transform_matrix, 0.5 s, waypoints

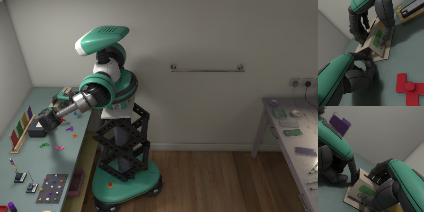R 459 -144 46, 53 -9 -84, 83 -13 54, 38, tips 15 24 124, 21 78 125, 4 76 125, -13 78 121, -28 74 109. L 487 -59 -8, 10 -25 -96, -36 89 -27, 0, tips 33 -78 94, 29 -110 122, 5 -40 64, -10 -37 59, -22 -37 54. Base. Camera -362 1464 1322, 4 -79 -61, -100 -5 0
right matrix: 0.156 0.834 0.529 0.459 0.988 -0.130 -0.088 -0.144 -0.004 0.536 -0.844 0.046; gripper: 0.038; thumb: 0.015 0.024 0.124; index: 0.021 0.078 0.125; middle: 0.004 0.076 0.125; ring: -0.013 0.078 0.121; little: -0.028 0.074 0.109
left matrix: -0.928 -0.359 0.096 0.487 -0.372 0.895 -0.248 -0.059 0.003 -0.265 -0.964 -0.008; gripper: 0.000; thumb: 0.033 -0.078 0.094; index: 0.029 -0.110 0.122; middle: 0.005 -0.040 0.064; ring: -0.010 -0.037 0.059; little: -0.022 -0.037 0.054
base: 0.000 0.000 0.000

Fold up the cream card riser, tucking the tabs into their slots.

right matrix: 0.157 0.768 0.620 0.464 0.988 -0.116 -0.105 -0.147 -0.009 0.629 -0.777 0.034; gripper: 0.035; thumb: 0.015 0.025 0.124; index: 0.021 0.075 0.125; ring: -0.013 0.079 0.121
left matrix: -0.928 -0.363 0.079 0.488 -0.372 0.905 -0.206 -0.056 0.003 -0.221 -0.975 -0.020; thumb: 0.033 -0.078 0.095; index: 0.027 -0.096 0.125; ring: -0.010 -0.037 0.058; little: -0.022 -0.037 0.055
